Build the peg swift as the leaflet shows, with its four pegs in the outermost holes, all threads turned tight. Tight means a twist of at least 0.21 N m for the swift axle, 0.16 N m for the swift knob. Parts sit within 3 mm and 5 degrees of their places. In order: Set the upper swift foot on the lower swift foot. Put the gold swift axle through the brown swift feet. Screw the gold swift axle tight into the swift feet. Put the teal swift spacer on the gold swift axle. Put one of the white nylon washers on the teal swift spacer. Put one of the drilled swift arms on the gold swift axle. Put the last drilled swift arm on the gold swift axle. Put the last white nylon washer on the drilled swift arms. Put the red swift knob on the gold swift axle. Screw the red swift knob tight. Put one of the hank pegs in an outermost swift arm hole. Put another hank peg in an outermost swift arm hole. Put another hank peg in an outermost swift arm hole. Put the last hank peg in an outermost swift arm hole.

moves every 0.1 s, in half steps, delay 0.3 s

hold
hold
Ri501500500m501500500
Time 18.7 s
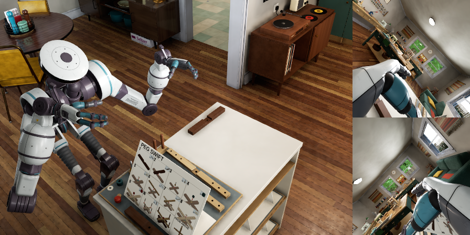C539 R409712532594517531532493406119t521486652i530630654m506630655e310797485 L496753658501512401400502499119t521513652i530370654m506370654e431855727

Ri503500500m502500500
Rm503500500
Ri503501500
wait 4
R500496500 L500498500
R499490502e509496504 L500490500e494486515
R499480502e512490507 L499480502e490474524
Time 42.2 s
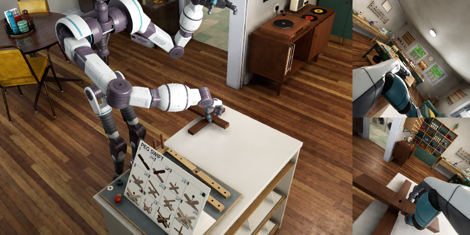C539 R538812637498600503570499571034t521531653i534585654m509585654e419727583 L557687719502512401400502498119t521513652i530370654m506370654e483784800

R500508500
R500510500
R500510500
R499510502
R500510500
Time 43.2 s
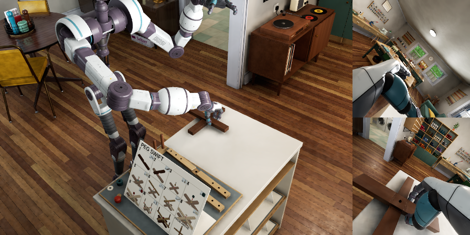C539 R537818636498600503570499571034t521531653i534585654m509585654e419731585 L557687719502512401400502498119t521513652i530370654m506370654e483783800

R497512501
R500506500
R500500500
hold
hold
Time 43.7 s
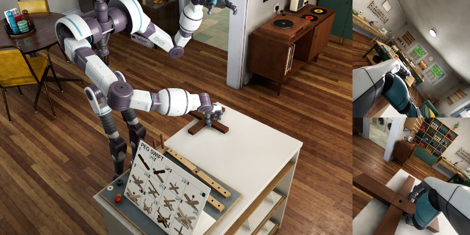C539 R537820637498600503570499571034t521531653i534585654m509585654e420731586 L557687719502512401400502498119t521514652i530370654m506370654e483783800

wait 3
Rt502518496i498491498m500492498
Rt500501500i500499500m500499500
Rt500499500i500501500m500501500
R500498500
R500486500t500500499i500501500m500501500
R501468498i500501500m500501500
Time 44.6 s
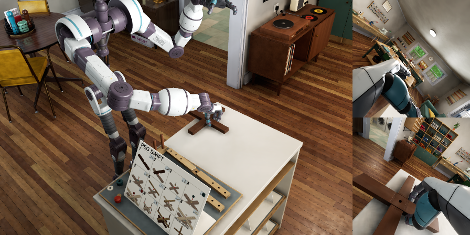C539 R537820637498600503570499571036t521529653i534586655m509586654e420731585 L557687719502512401400502498119t521514652i530370654m506370654e483783800

R499446497t500496500i500505500m500505500
R492434494499500497500t500492501i500508500m500509500e488458477
R476420481497500488500t500493501i500506500m500507500e459446454
R459406463494500478500t500496500m500503500e427442432
R438408447491500470500t500499500e397448421
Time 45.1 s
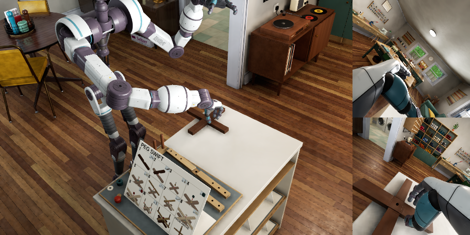C539 R537810636499600503570499571046t521525653i534591655m509591654e418725582 L557687719502512401400502498119t521513652i530370654m506370654e483783800

R426416435489500465500e376454423
R420422428488500462500e364458431
R414434426485500463500e360468442
R411446424482500466500e359478454
R411450423480500470500
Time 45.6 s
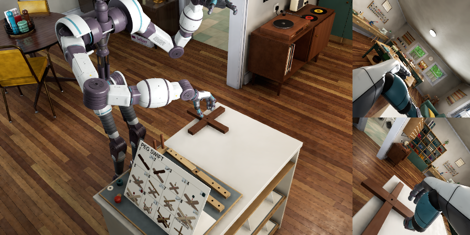C539 R524788623524597494569488571053t521521653i534594655m509594654e397713566 L557687719502512401400502498119t521513652i530370654m506370654e483784800

R410454422479502473500
R408464421480504476500
R409466419481510479500
R407468418484514482500
R407472418490518489500
